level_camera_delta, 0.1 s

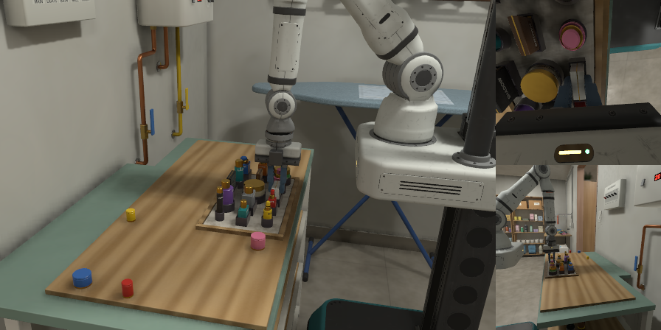R 86 481 1066, 0 100 0, 98 0 -21, 18. Base. Camera 544, 1 37 93, 100 -2 0

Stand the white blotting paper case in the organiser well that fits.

R501503500500500501515 B500500500
